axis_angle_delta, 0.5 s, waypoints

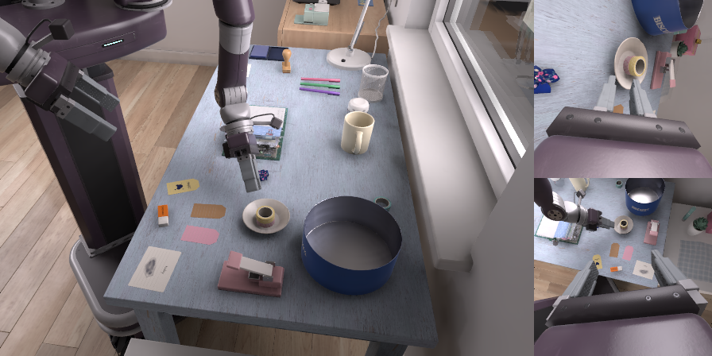R 374 -32 316, 33 60 -73, 91 -40 8, 94. L 441 226 56, 67 -20 -71, 49 -60 63, 27. Camera 1008 -173 706, -59 45 -67, 60 80 1

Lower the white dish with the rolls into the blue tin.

right position: 0.0 0.0 0.0; rotation: 0.54 -0.84 0.04 0.1
left position: -1.5 0.1 -1.0; rotation: -0.55 0.22 0.81 27.9; gripper: 2.3
